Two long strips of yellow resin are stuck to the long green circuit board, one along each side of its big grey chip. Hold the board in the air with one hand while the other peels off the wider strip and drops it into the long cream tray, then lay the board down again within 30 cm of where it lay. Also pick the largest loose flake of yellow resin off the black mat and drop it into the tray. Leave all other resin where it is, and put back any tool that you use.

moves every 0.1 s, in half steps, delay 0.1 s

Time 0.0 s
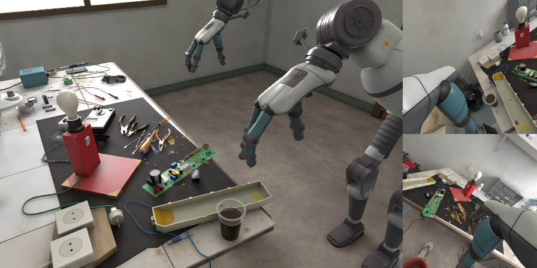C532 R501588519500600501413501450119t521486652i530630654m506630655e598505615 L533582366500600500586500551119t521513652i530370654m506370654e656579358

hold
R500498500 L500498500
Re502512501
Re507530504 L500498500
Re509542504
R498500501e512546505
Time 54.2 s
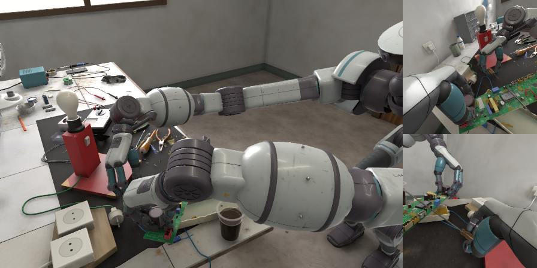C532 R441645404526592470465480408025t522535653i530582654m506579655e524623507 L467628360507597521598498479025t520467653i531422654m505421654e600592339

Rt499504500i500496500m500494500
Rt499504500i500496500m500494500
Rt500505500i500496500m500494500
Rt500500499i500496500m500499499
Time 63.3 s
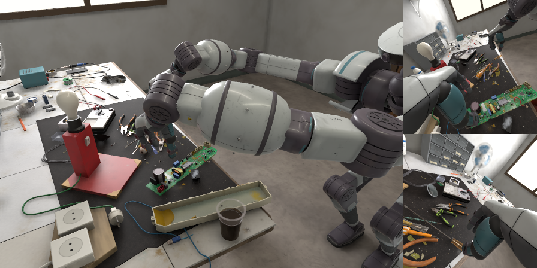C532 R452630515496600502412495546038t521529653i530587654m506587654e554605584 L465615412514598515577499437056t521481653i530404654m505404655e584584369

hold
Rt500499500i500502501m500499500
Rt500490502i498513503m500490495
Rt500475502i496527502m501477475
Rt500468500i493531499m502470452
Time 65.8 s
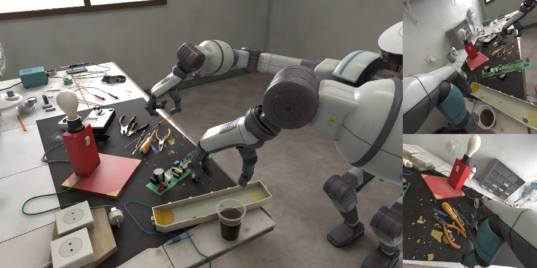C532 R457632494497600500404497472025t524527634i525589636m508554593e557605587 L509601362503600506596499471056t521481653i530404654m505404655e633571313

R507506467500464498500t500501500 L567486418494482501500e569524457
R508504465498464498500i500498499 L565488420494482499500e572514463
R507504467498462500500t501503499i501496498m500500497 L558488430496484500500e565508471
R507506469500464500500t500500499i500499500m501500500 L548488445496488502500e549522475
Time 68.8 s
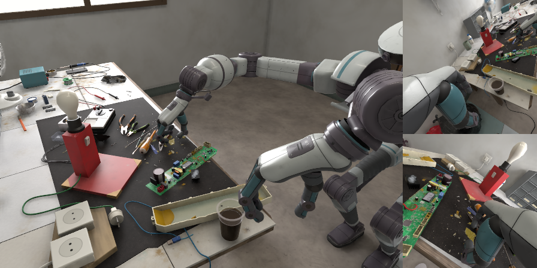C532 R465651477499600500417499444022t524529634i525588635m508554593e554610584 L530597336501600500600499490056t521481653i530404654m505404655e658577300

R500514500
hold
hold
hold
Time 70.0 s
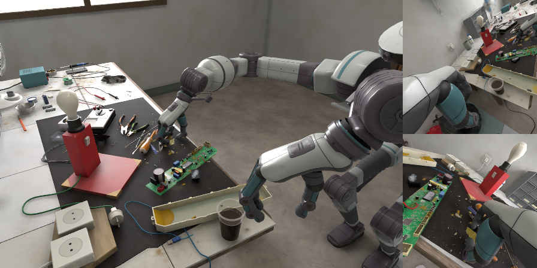C532 R465652477497600499418497444015t524534634i526584635m508554593e555611584 L530597336501600500600499490056t521481653i530404654m505404655e658577300

Rt500502500i500495500
Rt501503500i501495500
Ri501495500
Rt500502500i500495500
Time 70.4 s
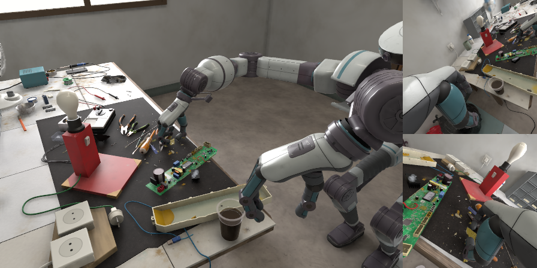C532 R465652477497600499418497443011t524537634i526581636m508554593e555611584 L530597336501600500600499490056t521481653i530404654m505404655e658577300

Rt500502500i501495500
Ri501494500
Rt500502500i501495500
Rt500503499i500495500
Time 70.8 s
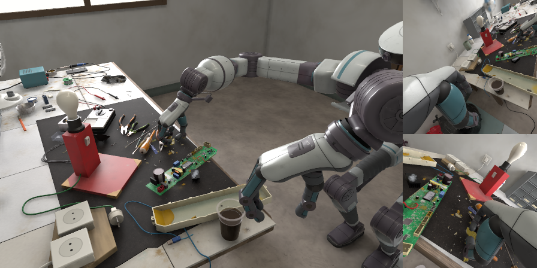C532 R465652477498600499418497444006t524539634i527575635m508554593e555611584 L530597336501600500600499490056t521481653i530404654m505404655e658577300

Rt500503500i500496501
Rt500504500i500496501
Rt500504500i500497501
Rt500499499i500497501
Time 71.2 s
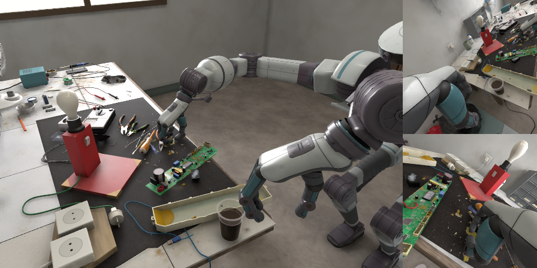C532 R465652477498600499417498444000t524542634i527570634m508554593e555611584 L530597336501600500600499490056t521481653i530404654m505404655e658577300

Ri500497501
Ri500497501
Rt500503500i500501501m500500499
Rt500506499i500501500m500500496
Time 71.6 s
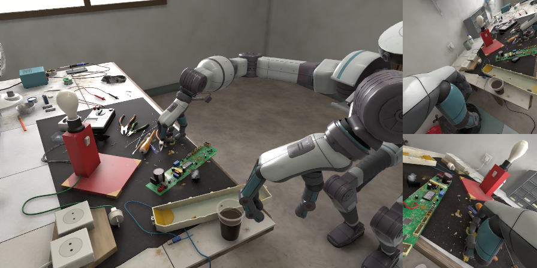C532 R465652477498600499417498444000t524541633i528566634m508554593e555611584 L530597336501600500600499490056t521481653i530404654m505404655e658577300

Rt500506499i500501500
Ri500499500m500500496
Rm500500496
Rm500500496
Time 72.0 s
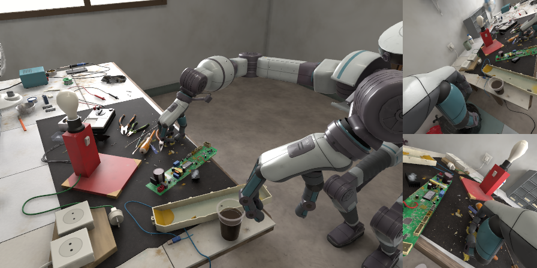C532 R465652477498600500417498444000t524544633i528566633m508554588e555611584 L530597336501600500600499490056t521481653i530404654m505404655e658577300

Rm500500496
hold
Rm500500496
hold
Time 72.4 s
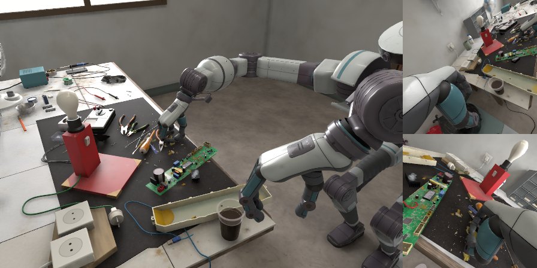C532 R465652477498600500417498444000t524544633i528566633m508554584e555611584 L530597336501600500600499490056t521481653i530404654m505404655e658577300

hold
R498502500t500502499i499502501m500501500
R498492500t500495501i498510502m500500505
R498488500500498500500t500488501i497518502
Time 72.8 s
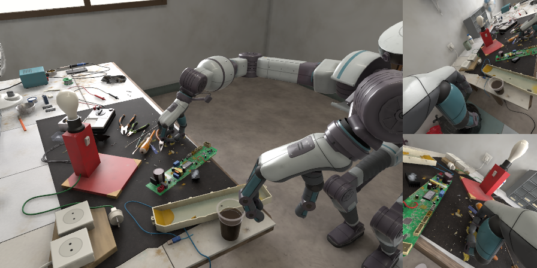C532 R465652477499600500417499444000t524545633i528566633m508555581e555611584 L530597336501600500600499490056t521481653i530404654m505404655e658577300

R500490500500494500500t500485501i498518501m500499510
R500494500500490500500m500500507
R498494498498488502500m500500506
R498494496498486502500t500498499
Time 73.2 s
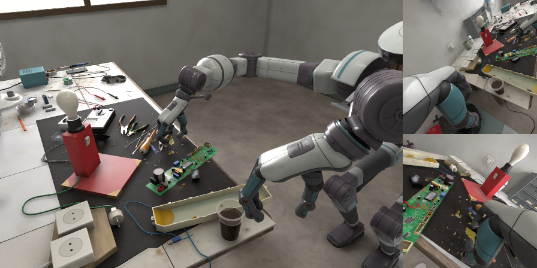C532 R465650477498600500420498439020t524530634i525586635m508554592e555611584 L530597336501600500600499490056t521481653i530404654m505404655e658577300

R498494498498484502500m500500501
R500494498500486502500
R500496498500490500500
R500496498500492500500
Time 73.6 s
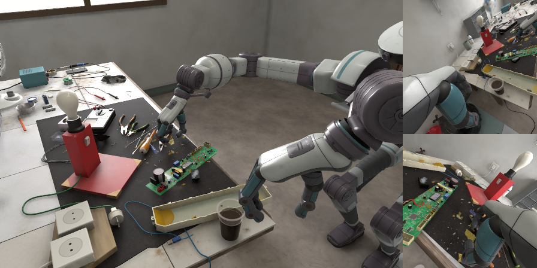C532 R465649476497600498427497432021t524529633i525587635m508554593e555611584 L530597336501600500600499490056t521481653i530404654m505404655e658577300

R498498500498494500500
R498500500500496500500
R500500500500498500500
hold
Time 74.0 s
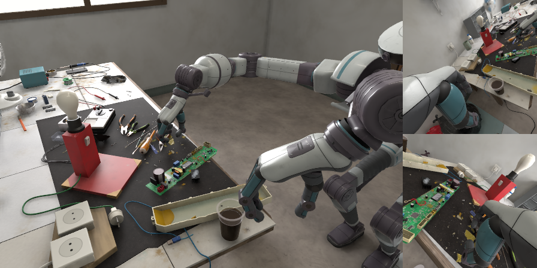C532 R464649476497600498430497429021t524529633i525587635m508554593e554611584 L530597336501600500600499490056t521481653i530404654m505404655e658577300

hold
hold
R500504500
R500508500
R500512500
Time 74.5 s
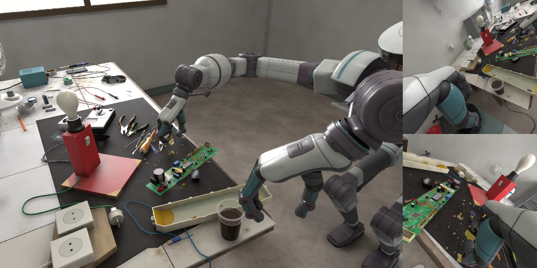C532 R465649476497600498430497429021t524529633i525587635m508554593e555611584 L530597336501600500600499490056t521481653i530404654m505404655e658577300

R500514500e502498502
R500516500e502498502
R498514500e502500502
R498512500
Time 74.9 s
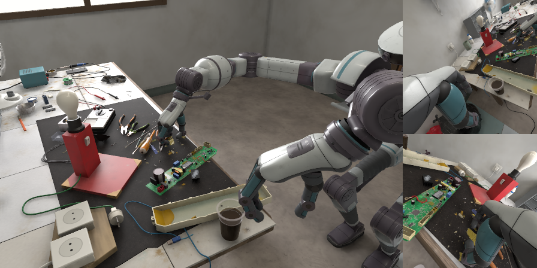C532 R465652476497600498430497429021t524529633i525587635m508554593e555611584 L530597336501600500600499490056t521481653i530404654m505404655e658577300

R500512500
Ri499501500
Rt500500501
hold
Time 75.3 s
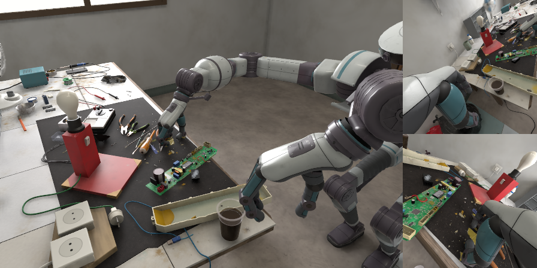C532 R465652476497600497430496429021t524529632i525587635m508554593e555611584 L530597336501600500600499490056t521481653i530404654m505404655e658577300

hold
Rt501500501i500501501
Rt500503501i500497501
Rt500505500i500496500
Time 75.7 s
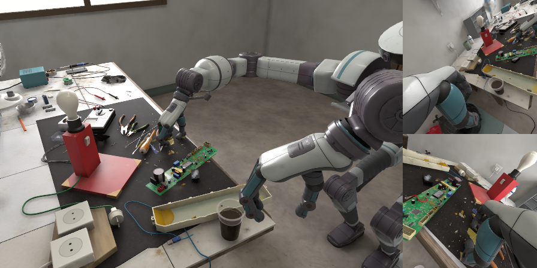C532 R465652476497600497430496429020t524530633i525587635m508554593e555611584 L530597336501600500600499490056t521481653i530404654m505404655e658577300

Ri501495500
Ri501495500
Ri501495500
Ri500495500
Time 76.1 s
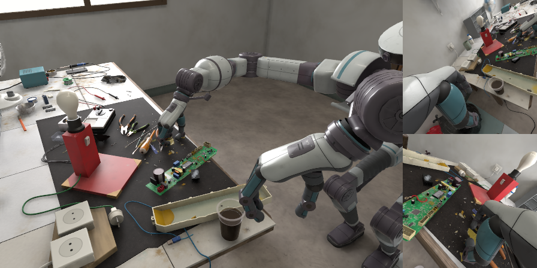C532 R465652476497600497430496429014t524534633i526582635m508554593e555611584 L530597336501600500600499490056t521481653i530404654m505404655e658577300

Rt500502500i500495500
Rt500502501i500496500
Rt500503501i500496501
Rt500503501i500496501
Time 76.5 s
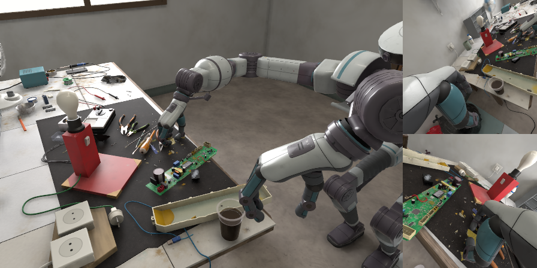C532 R465652476497600498430496429010t524536632i526577635m508554593e555611584 L530597336501600500600499490056t521481653i530404654m505404655e658577300

Rt500504501i500496501
Rt500500499i500499499m500500499
Rt501503498i501497498m500500496
hold
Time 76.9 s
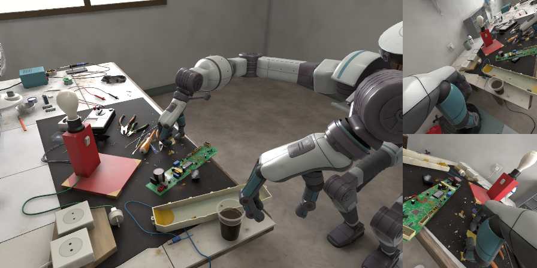C532 R465652476497600498430496429009t524536633i526576635m508554593e555611584 L530597336501600500600499490056t521481653i530404654m505404655e658577300

Rm500500496
Rm500500496
hold
Rm500500496
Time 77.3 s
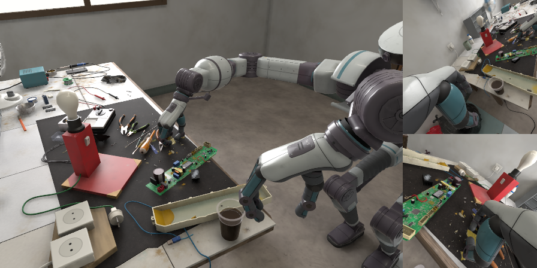C532 R465652476497600498430496429008t524536633i527576635m509554587e555611584 L530597336501600500600499490056t521481653i530404654m505404655e658577300

hold
Rm500500496
hold
R500506500
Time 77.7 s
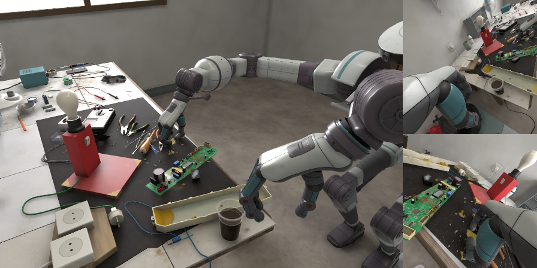C532 R465652476497600498430496429008t524537633i527576635m509554583e555611584 L530597336501600500600499490056t521481653i530404654m505404655e658577300

R500500498m500501499
R500494498
R502486498t500503500i500496499m500501499
R502478498t500502500i500498500m500500501
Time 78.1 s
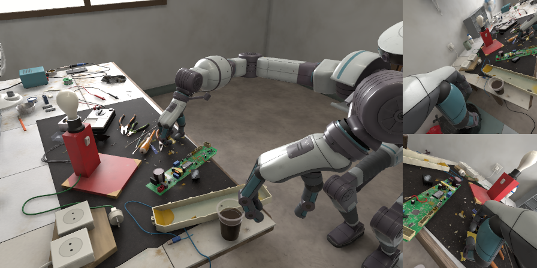C532 R465652475497600498430497429007t524537632i527574635m509555581e555611584 L530597336501600500600499490056t521481653i530404654m505404655e658577300

R502474496m500500502
R502466496m500499503
R502456498t500503499i500498499
R502462498m500500502
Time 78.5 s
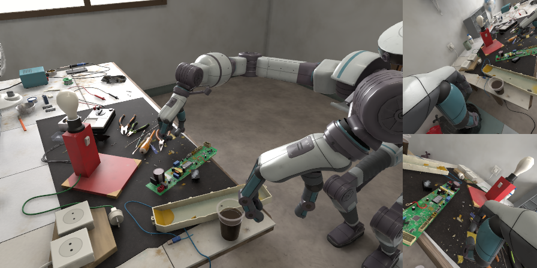C532 R465645475497600498430496429007t524537633i527574635m509555583e554610584 L530597336501600500600499490056t521481653i530404654m505404655e658577300

hold
R500498500
hold
hold
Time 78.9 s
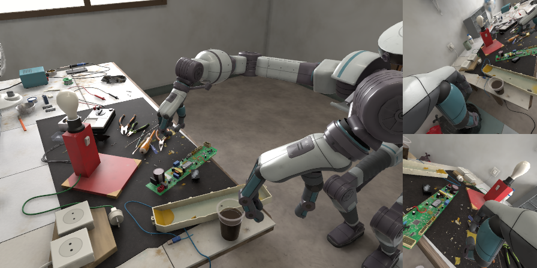C532 R465642475497600498430497429007t524537633i527574635m509555585e554609583 L530597336501600500600499490056t521481653i530404654m505404655e658577300

hold
hold
hold
hold
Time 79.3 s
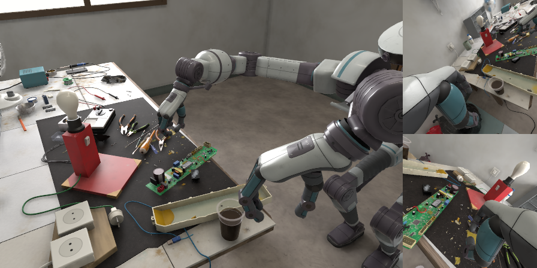C532 R465642475497600498430497429007t524537633i527574635m509555585e554609583 L530597336501600500600499490056t521481653i530404654m505404655e658577300

R500496500
R500474500
R502450496e493486493
R510434477500502500500e484484482
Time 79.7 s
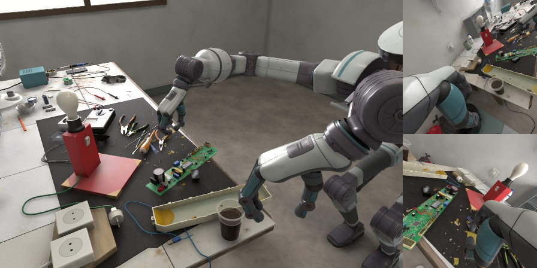C532 R465638475497600498430496429007t524537633i527574635m509555585e553609583 L530597336501600500600499490056t521481653i530404654m505404655e658577300

R523432452500506500500e473488469
R534454427502508498500e468494462
R539478414502508498500
R542494406500508498500
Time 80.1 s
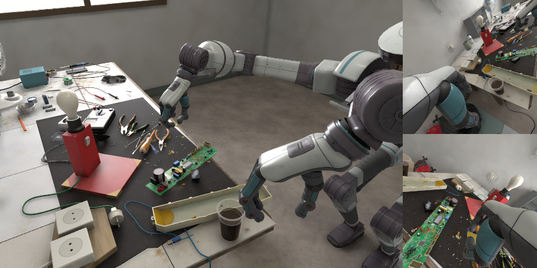C532 R471627464498600498427497432007t524537633i527574635m509555585e549607577 L530597336501600500600499490056t521481653i530404654m505404655e658577300

R544500404500510500500i500497499
R546500404500510500500t500504499e460500438
R544500404500510500500m500500499e461496434 L500500500
R544498406500510500500i501496499m500500498e461498430
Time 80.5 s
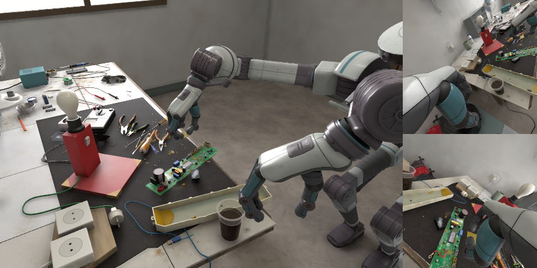C532 R480626443498600499422498437007t524538633i527574636m509555585e540607565 L530597336501600500600499490056t521481653i530404654m505404655e658577300

R544500404500508498500i501496498m500500497e460500421
R544500404500508498500e462498420
R544500404500510500500t501504498m500500498e465496414
R544498406500510500500e467496410
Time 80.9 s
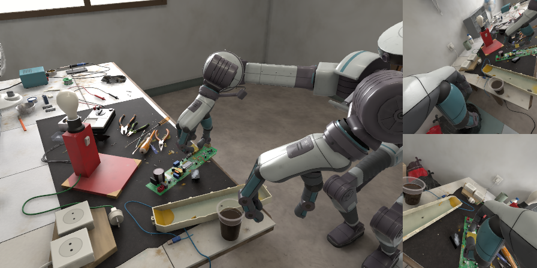C532 R489626423499600499418499443007t524538633i527574636m509555582e532607550 L530597336501600500600499490056t521481653i530404654m505404655e658577300

R544500406502508500500e470496406
R544504406502508498500e474496405
R544508406500510498500e478496403
R541524412500510500500e483504410
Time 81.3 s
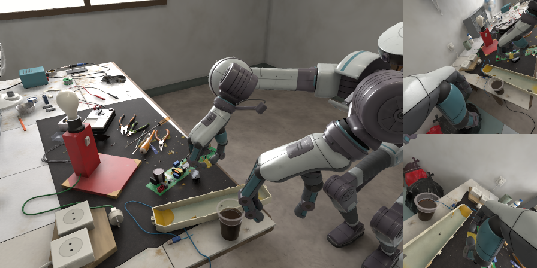C532 R498626403500600500414500449007t524538633i527574635m509555581e525606530 L530597336501600500600499490056t521481653i530404654m505404655e658577300

R536544421500508500500e490516425
R523560448e497526455
R510568477500502500500e499532486
R502562496e502530504
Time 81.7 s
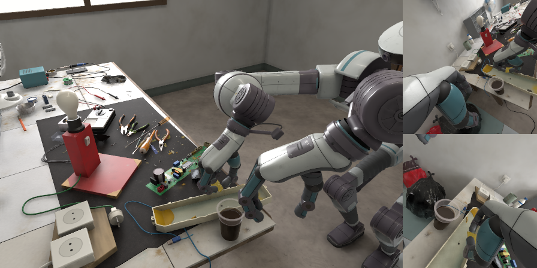C532 R505636389500600501412500453007t524538633i527574635m509555581e523609514 L530597336501600500600499490056t521481653i530404654m505404655e658577300

R500552500t500504499i500497499m500500501 L500500500
R500534500t500503499m500500502
R500524500m500500503
R500512500t501503499
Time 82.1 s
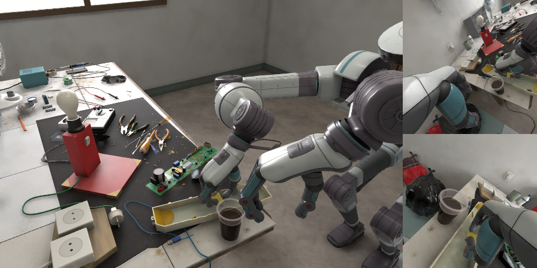C532 R505646389500600501412500453007t524538633i527574636m509555582e523614515 L530597336501600500600499490056t521481653i530404654m505404655e658577300

Rm500500502
hold
hold
Rt500502499i500499499
R498500500t499500500i500499500m500500499 L500500500
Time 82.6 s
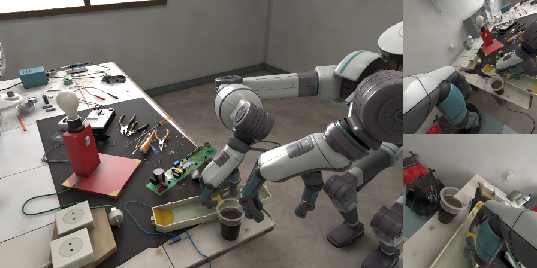C532 R505647389500600500412500453007t524538633i527574636m509555585e524615515 L530597336501600500600499490056t521481653i530404654m505404655e658577300

Rt500499500i500501500
hold
Rt501498500i500502500
Rt500496500i499506500m500500504
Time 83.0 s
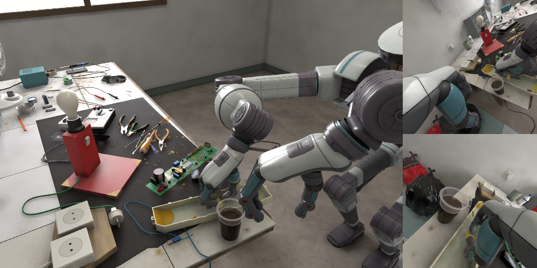C532 R505647389500600500412500453007t524537633i527574636m509555584e524615515 L530597336501600500600499490056t521481653i530404654m505404655e658577300

Rt500493500i499509500m500500506
Rt500492501i499510499m500500507
Rt500495500m500500505
Rt500499500
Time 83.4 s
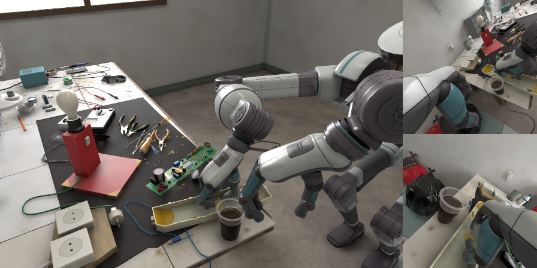C532 R505647389500600500412500453018t524530633i526583636m509555590e524615515 L530597336501600500600499490056t521481653i530404654m505404655e658577300

hold
Rm500500501
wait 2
R500472500t500497500i499504500
R500442500t500493502i499507502
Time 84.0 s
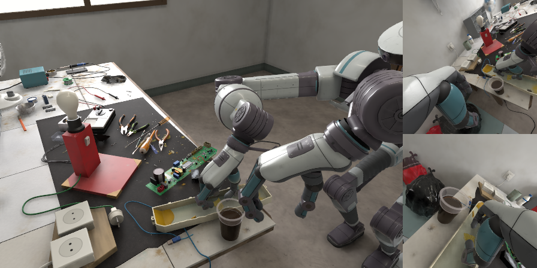C532 R505647389500600500412500453021t524529633i525586635m509554593e524615515 L530597336501600500600499490056t521481653i530404654m505404655e658577300

R500412500e495454489
R502400502t500496501e495446487
R495392510e498444496
R486396523e501448508
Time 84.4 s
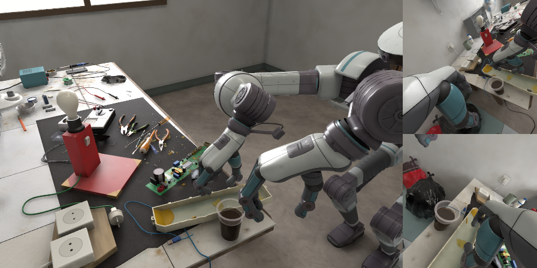C532 R505631389500600500412500453031t524523635i524593637m509554593e523607513 L530597336501600500600499490056t521481653i530404654m505404655e658577300

R473410545
R463428563
R461450564
R464466559
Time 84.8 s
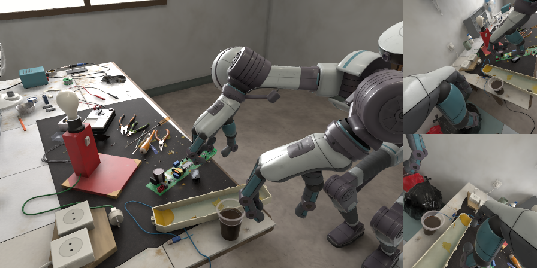C532 R500611397500600500412500453031t524523635i524593637m509554593e523598518 L530597336501600500600499490056t521481653i530404654m505404655e658577300

R473478545
R483484530e505490527
R490494515
hold
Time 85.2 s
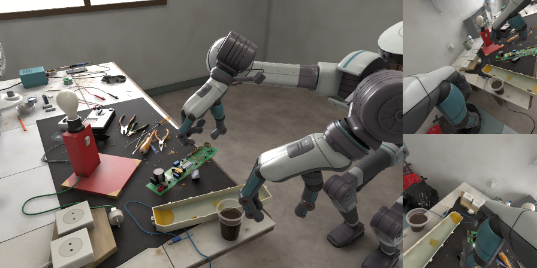C532 R494606407500600500412500453031t524523635i524593637m509554593e525597526 L530597337501600500600499490056t521481653i530404654m505404655e658577300

hold
R500500500
hold
hold
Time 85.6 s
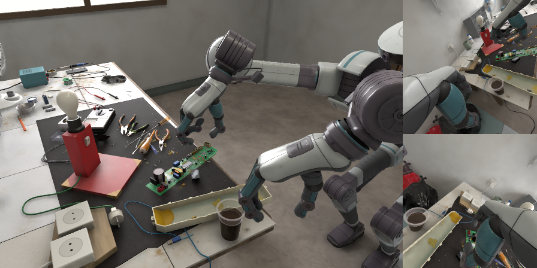C532 R494606408500600500412500453031t524523635i524593637m509554593e525596526 L530597337501600500600499490056t521481653i530404654m505404655e658577300

hold
hold
hold
hold
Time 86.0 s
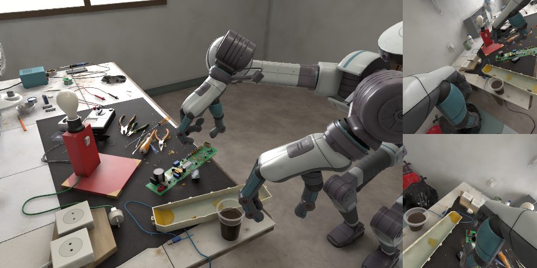C532 R494606408500600500412500453031t524523635i524593637m509554593e525596527 L530597336501600500600499490056t521481653i530404654m505404655e658577300

done
